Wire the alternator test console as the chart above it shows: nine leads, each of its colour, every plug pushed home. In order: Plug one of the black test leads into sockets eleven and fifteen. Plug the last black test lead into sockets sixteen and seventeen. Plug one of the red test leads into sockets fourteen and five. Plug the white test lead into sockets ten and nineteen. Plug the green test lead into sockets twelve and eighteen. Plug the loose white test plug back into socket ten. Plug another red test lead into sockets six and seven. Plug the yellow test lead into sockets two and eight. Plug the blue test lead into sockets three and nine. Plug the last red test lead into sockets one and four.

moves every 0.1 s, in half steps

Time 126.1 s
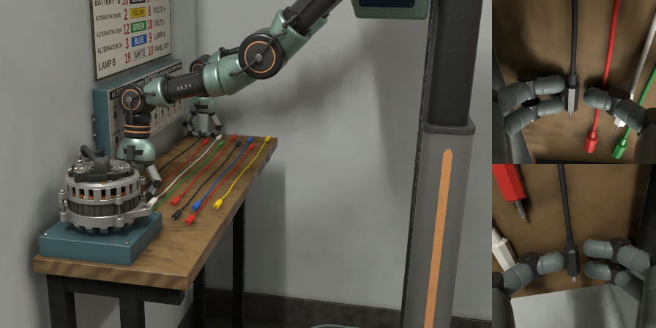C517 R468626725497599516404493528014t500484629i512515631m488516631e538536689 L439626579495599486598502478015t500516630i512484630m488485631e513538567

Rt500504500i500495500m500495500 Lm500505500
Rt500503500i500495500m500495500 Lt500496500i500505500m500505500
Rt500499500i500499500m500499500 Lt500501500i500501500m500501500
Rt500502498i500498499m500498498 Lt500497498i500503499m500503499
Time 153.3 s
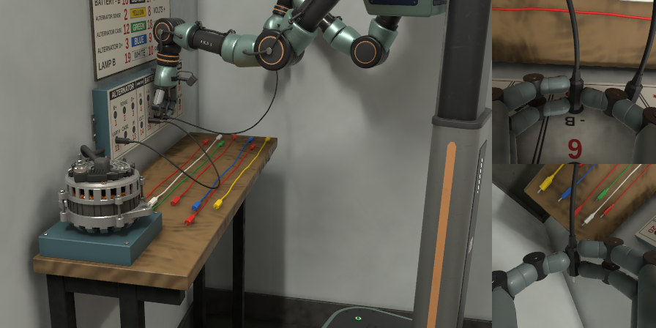C517 R517565726468594487427467440006t500487629i512511630m488511631e594552700 L446593648487599502479500402010t500515629i512488630m488489630e523541608

L496498501t500504500i500495500m500493500
Lm500493501
Lt500501500m500493501
Lm500493502
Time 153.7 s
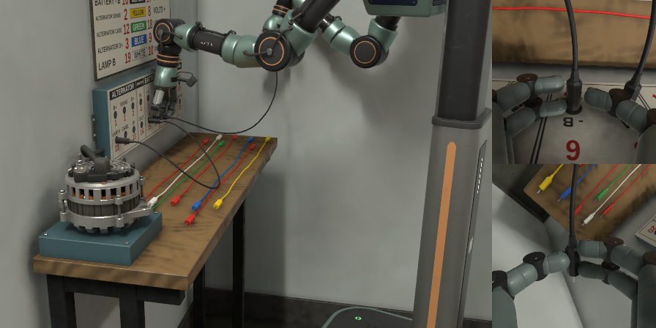C517 R517565726468594487427467440006t500487629i512511630m488511631e594552700 L446593648486599502479499402017t500518629i512483630m488486629e523541608

Lm500493502
hold
Lm500494502
L495496504
Lm500495502
L507488500
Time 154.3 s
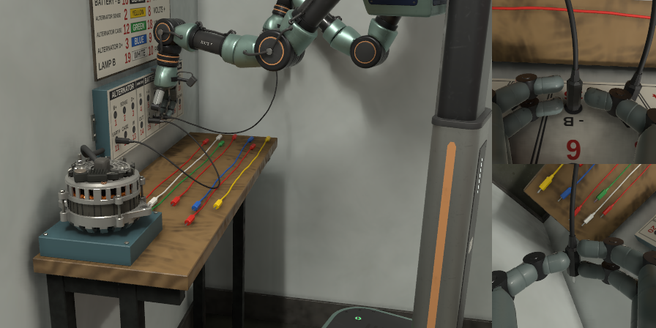C517 R517565726468594487427467440006t500487629i512511630m488511631e594552700 L446593648486599502479499402018t500518629i512483630m488483630e523541608

L529476496
L543472488502492499500m500498502
L545474480502480499500m500503500
L534480475502470499500m500504499
